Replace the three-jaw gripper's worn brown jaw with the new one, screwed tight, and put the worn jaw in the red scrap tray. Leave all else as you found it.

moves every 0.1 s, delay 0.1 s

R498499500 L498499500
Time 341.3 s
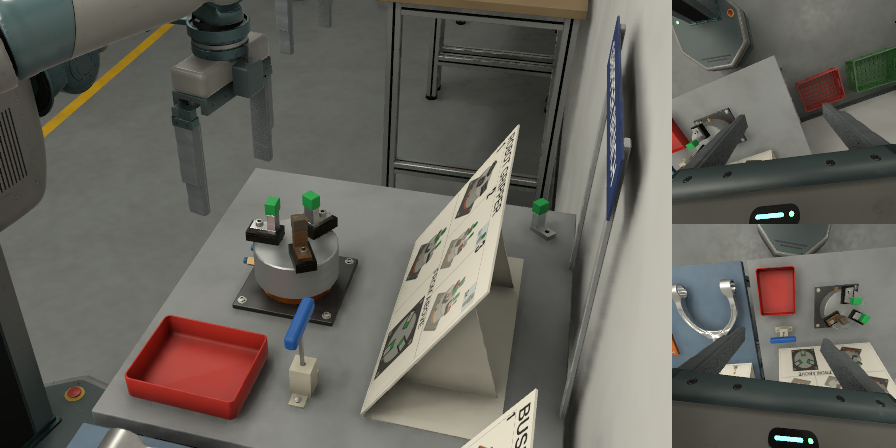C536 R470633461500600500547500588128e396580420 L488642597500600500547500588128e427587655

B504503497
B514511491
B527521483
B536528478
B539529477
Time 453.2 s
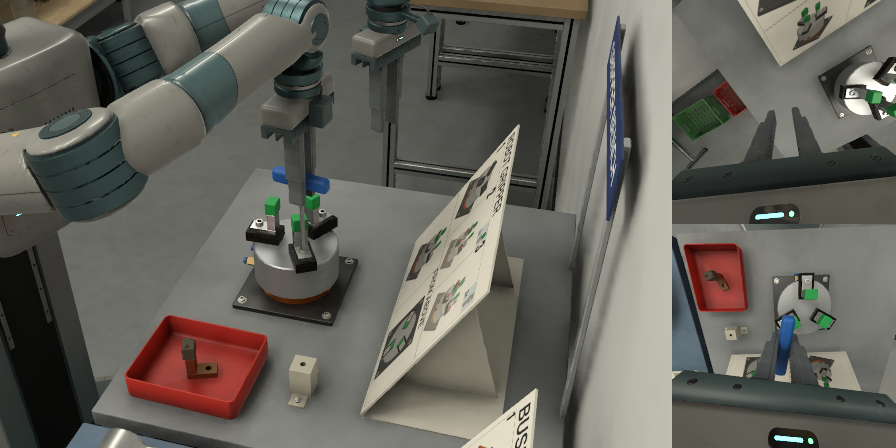C536 R489663498500600500552500585017e436607432 L522663554500600500438500422027e498620632

R497500500500567500500
R497500500500567500500e495484504
R497500500500566500500
R497500500500566500500
R498500500500566500500
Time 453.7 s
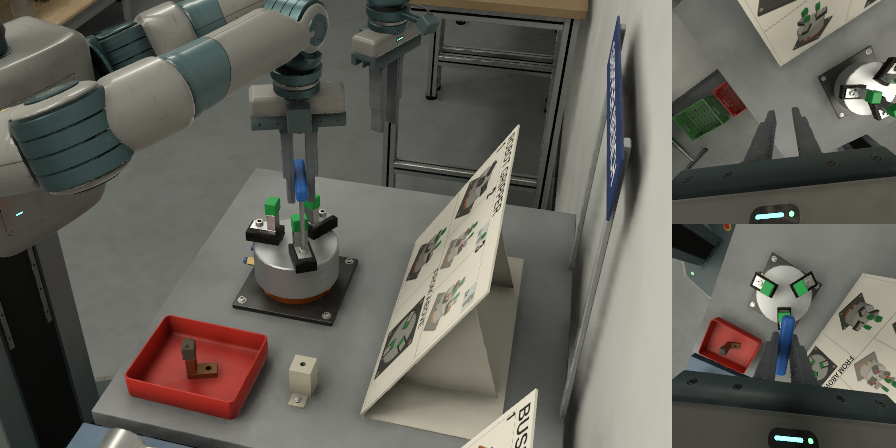C536 R489663497500600500600500500017e433600433 L522663554500600500438500422027e498619632

R498500501500567500500e493481508
R498500501500567500500
R498500501500567500500
R498500501500566500500
R498500501500566500500e493480513
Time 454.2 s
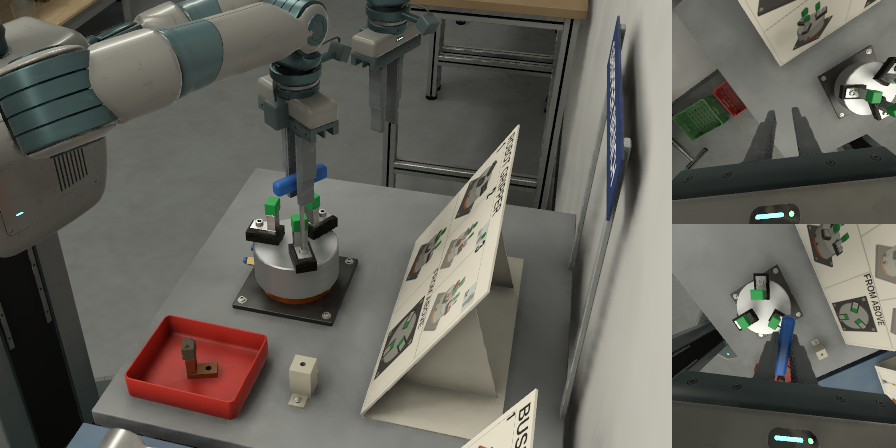C536 R488663498500600500552500415017e430591436 L522663554500600500438500422027e498620632

R499500501500567499500
R499500501500567500500
R499500501500567500500
R499500501500566500500
R499500501500566500500e492479522
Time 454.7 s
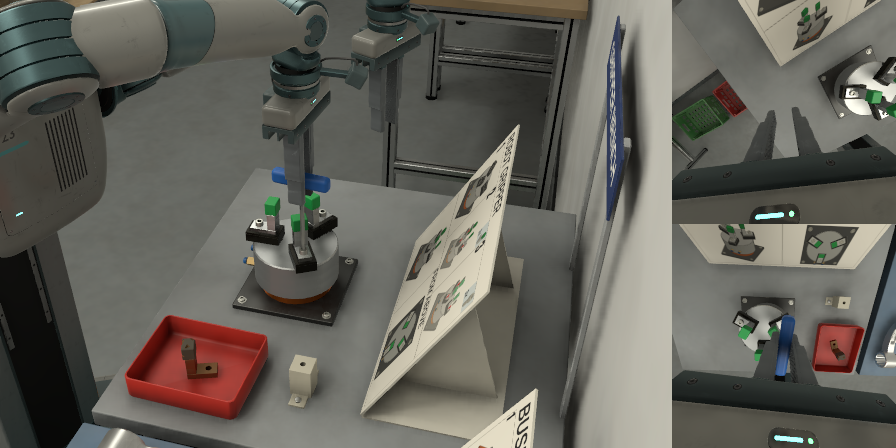C536 R489663498500600500454500411017e426581441 L522663554500600500438500422027e498620631

R499500501500566500500
R499500501500567500500
R500500500500567500500
R500500500500568500500
R500500500500560500500
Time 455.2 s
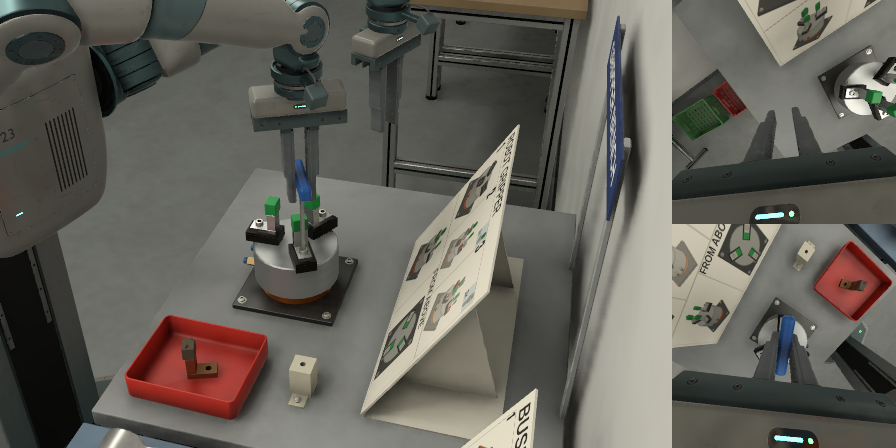C536 R489663498500600500400500491017e421572451 L522663554500600500438500422027e498620631

R499500500499540500500
R499500500499520500500
hold
hold
hold
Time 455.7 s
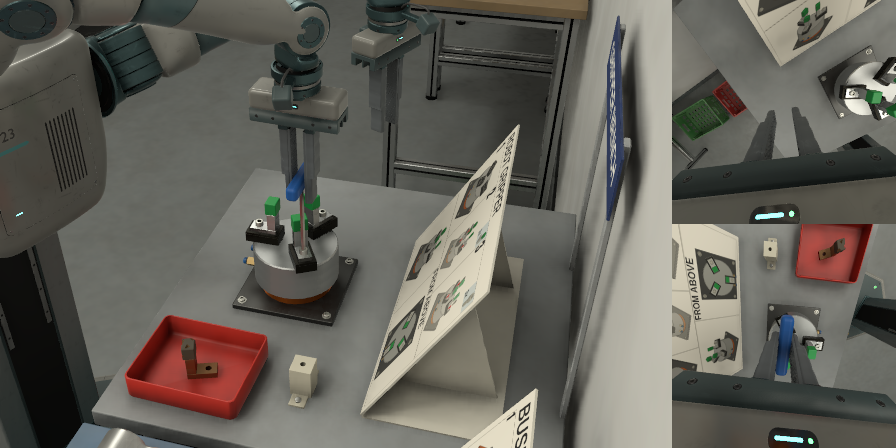C536 R489663498500600500405500532018e419567457 L522663554500600500438500422027e498620631

R499500501499494500500
R499500501499487500500
R498500501500486500500
hold
hold
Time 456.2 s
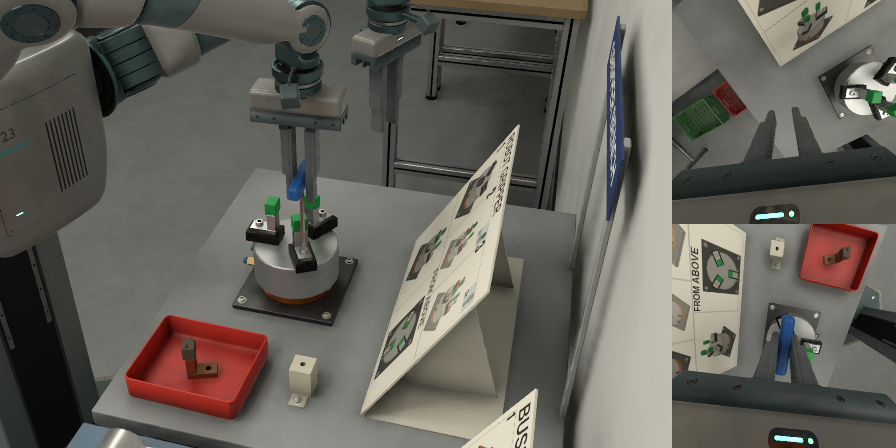C536 R489663498500600499402500521017e420568457 L522663554500600500438500422027e498620631

hold
hold
R499492501500498500500
R499485501500495500500
R499483500500483500500
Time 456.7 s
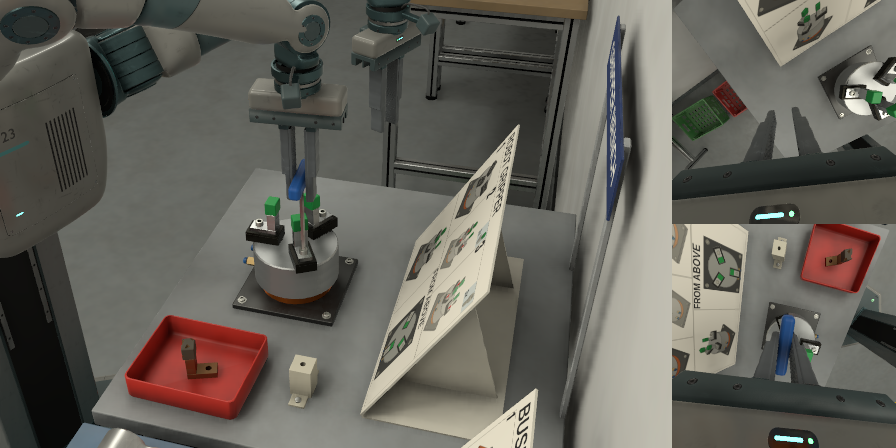C536 R489662498500600499402500519017e419568456 L522663554500600500438500422027e498620631

R498487498501470500500
R498491497501457500500
R498492496500449500500
R498491495500446500500
R498491494500445500500
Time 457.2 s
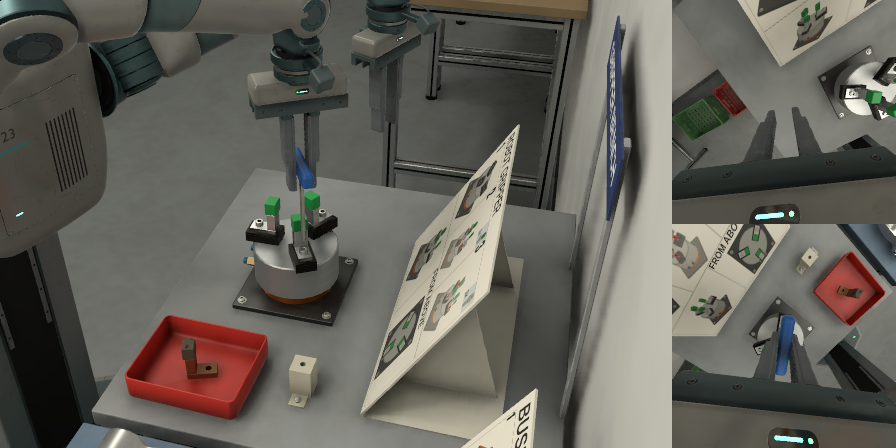C536 R489657498500600500407500464017e420571450 L522663554500600500438500422027e498619631

R498491491500445500500e507516480
R499492488500445499500e506516480
R499492486500445499500e505517480
R498494483500444500500e505520478
R498496480500444500500
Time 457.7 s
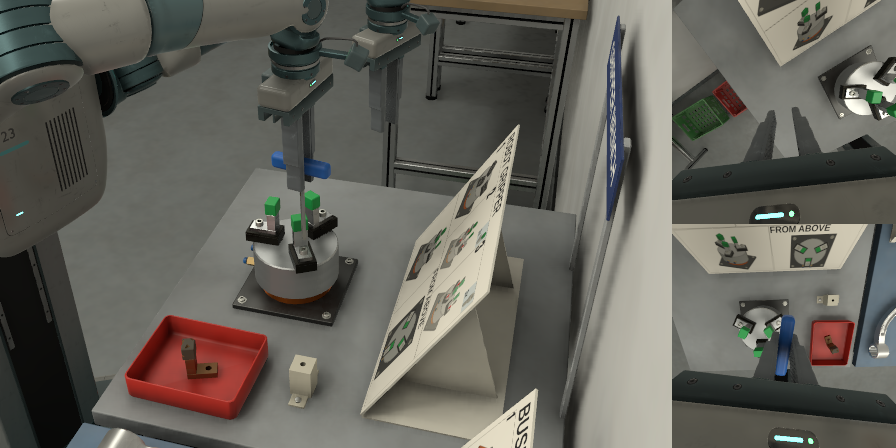C536 R489654493501600500465500406017e423578440 L522663554500600500438500422027e498619632

R499498476500445500500
R499502470500445500500
R499506464499445500500
R498512456499444500500
R498518449499445500500e495531462
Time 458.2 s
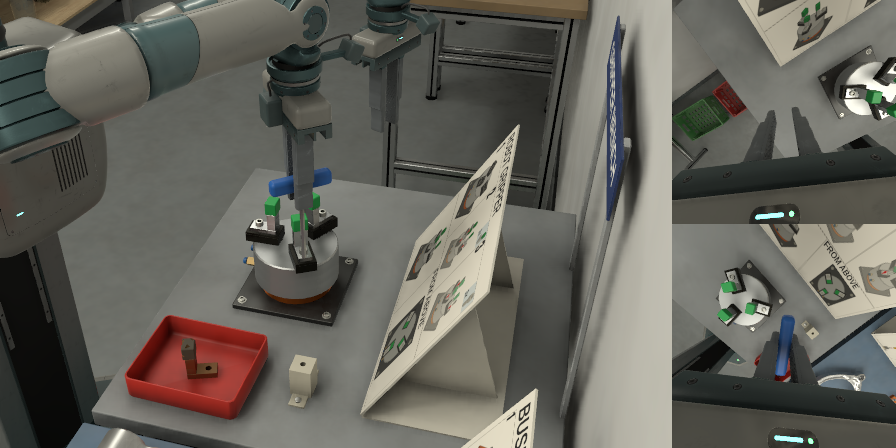C536 R489654481501600500548500412017e423587428 L522663554500600500438500422027e498620632

R499527443500446500500e492535459
R499535441500449501500e491538461
R498541451500461501500
R498542464499475500500
R499536481499488500500
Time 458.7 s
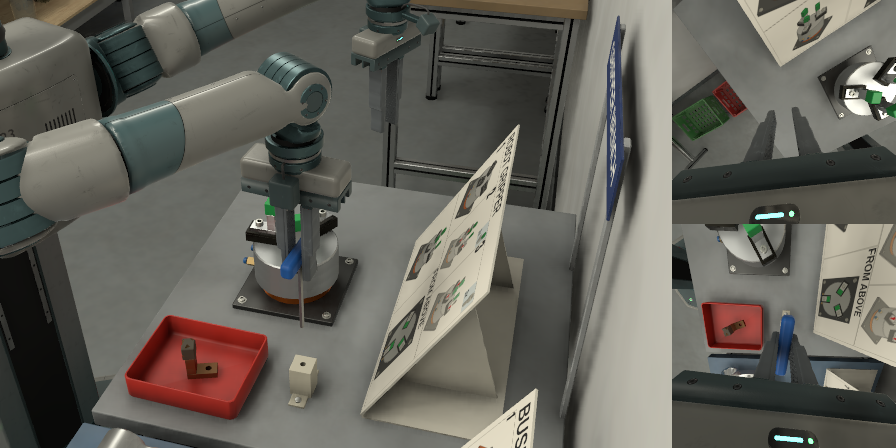C536 R490669457500600500594500467017e420603410 L522663554500600500438500422027e497620632

R499527491
R499515498
hold
R498500500500500499500
hold
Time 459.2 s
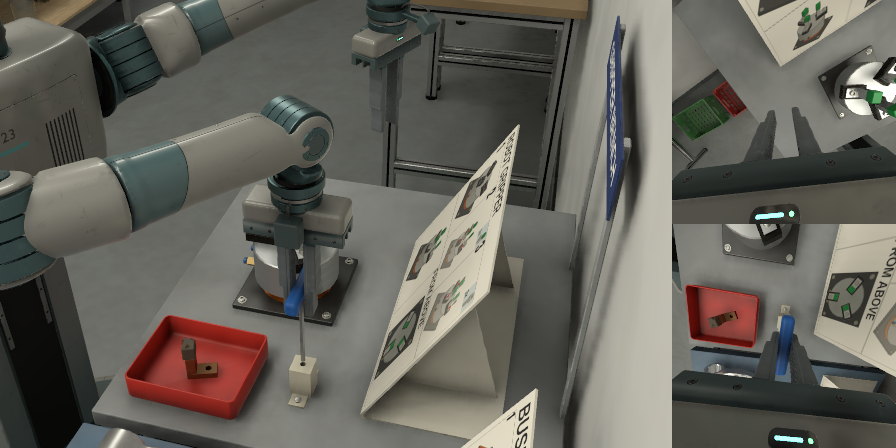C536 R490678454500600499596500473017e419610406 L522663554500600500438500422027e497620632

hold
hold
R498501499
R498503498501499500500
R498505498
R498505499
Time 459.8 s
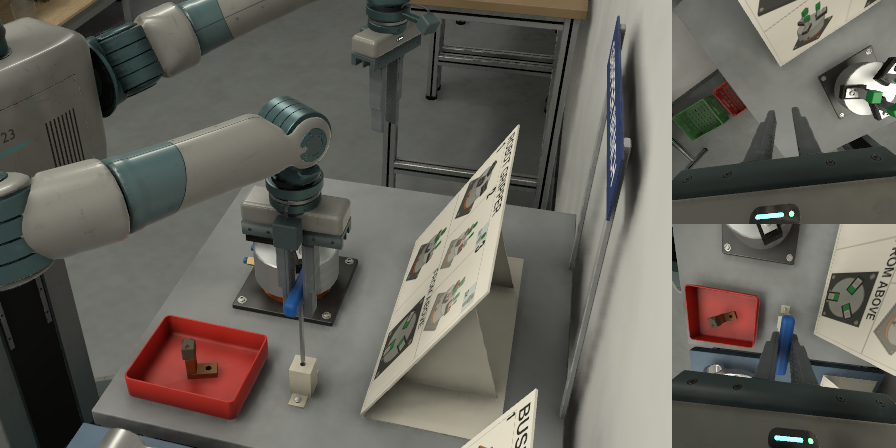C536 R490679454500600500596500474017e419610405 L522663554500600500438500422027e497620632

R498505500
R498506500
R499506500
R499506500
R499506500
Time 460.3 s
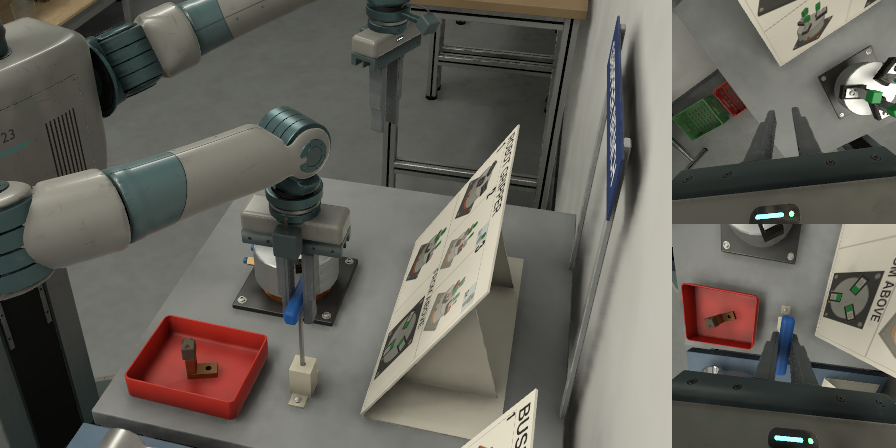C536 R490682454500600500597500474017e419612405 L522663554500600500438500422027e497620632

R498506500
R498506500
R498506500
R499506499
R499506499
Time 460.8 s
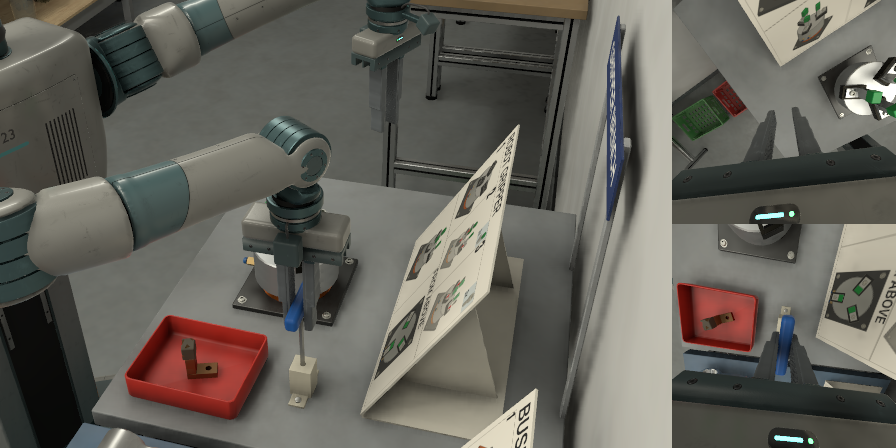C536 R490685454500600500597500474017e420614404 L522663554500600500438500422027e497620632

R499506499
R498505500
R498505500
R498505500
R499506500
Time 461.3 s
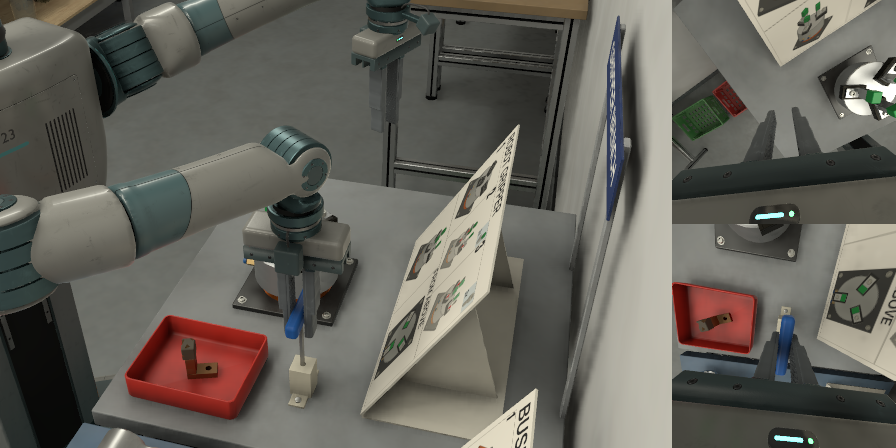C536 R490688454500600500597500474017e420615404 L522663554500600500438500422027e497620632

R499506500
R499506500
R498506500
R498506500
R498504500
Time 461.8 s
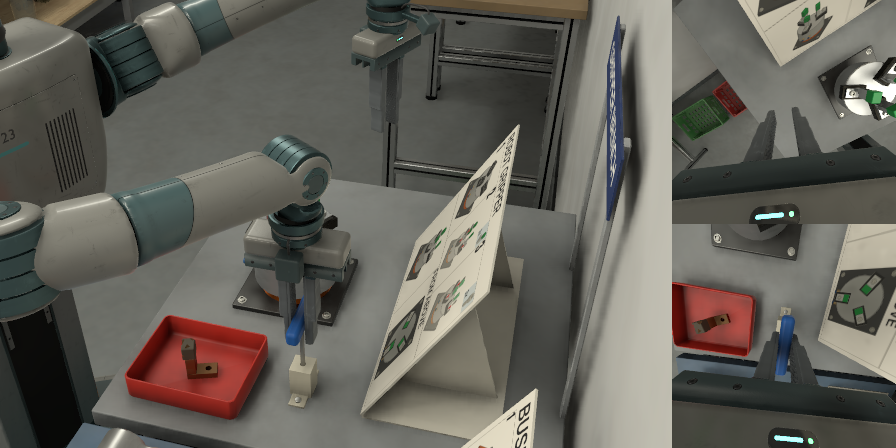C536 R490691454500600500597500474017e420617404 L522663554500600500438500422027e497620632

R499502500
hold
hold
R498500500500500500533
hold
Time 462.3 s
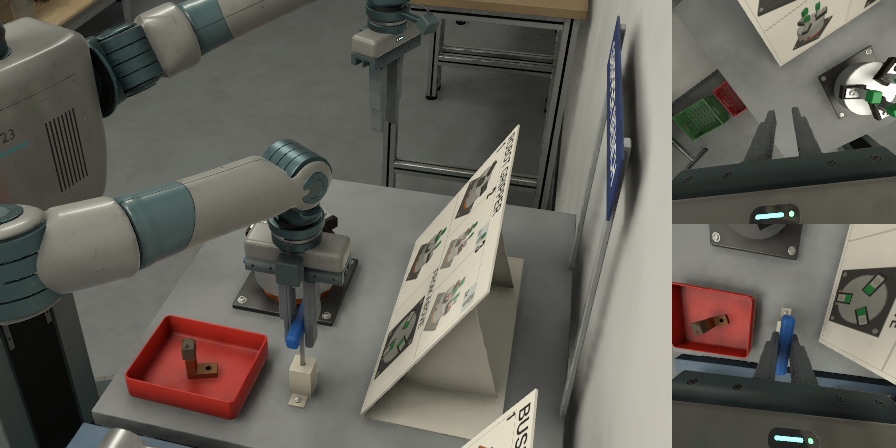C536 R490692454500600500597500474017e421618404 L522663554500600500438500422027e497620632

hold
R499499499
R499496499
R499485499
R498472500e498483504
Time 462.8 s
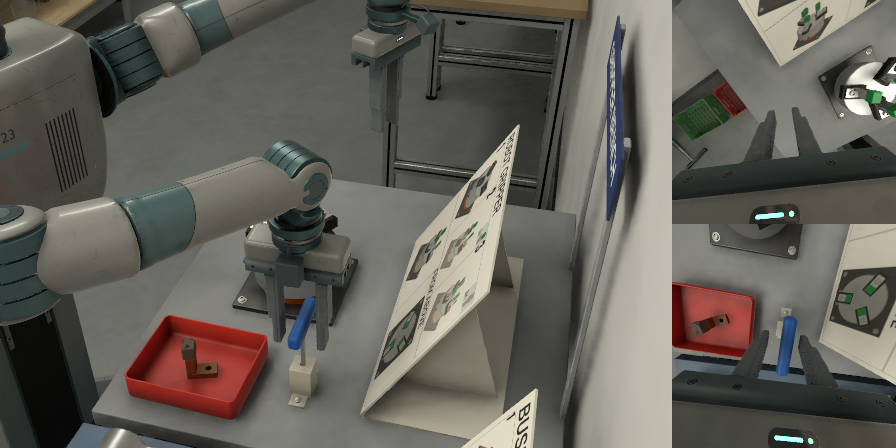C536 R490692454500600500597500474050e420618404 L522663554500600500438500422027e497620632

R498460500
R498455501
R499453500
R499455500
R498462499
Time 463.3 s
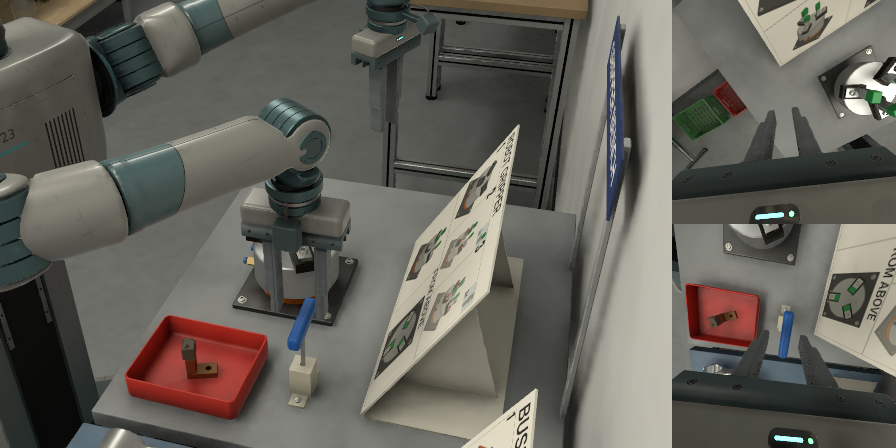C536 R490677454500600500597500474050e419609406 L522663554500600500438500422027e497620632

R498470500
R498482500
hold
hold
hold
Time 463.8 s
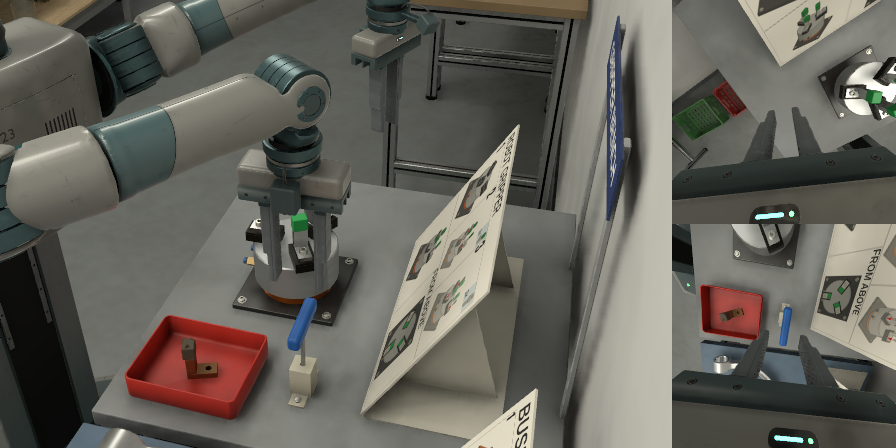C536 R490665454500600500597500474050e418603407 L522663554500600500438500422027e497620632

hold
hold
hold
hold
hold
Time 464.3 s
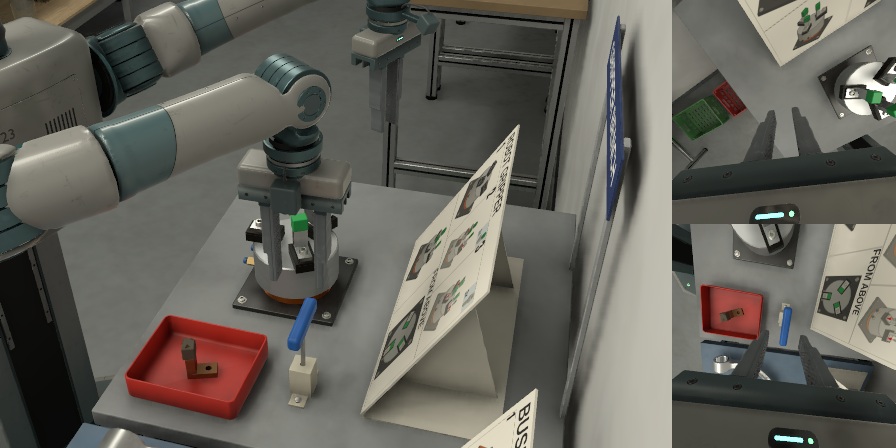C536 R490665454500600500597500474050e418603407 L522663554500600500438500422027e497620632

hold
hold
hold
hold
hold
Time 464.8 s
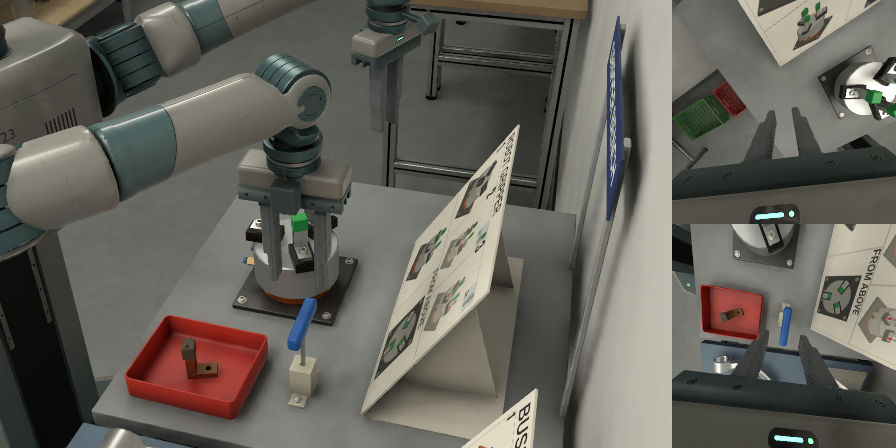C536 R490665454500600500597500474050e418603407 L522663554500600500438500422027e497620632

done
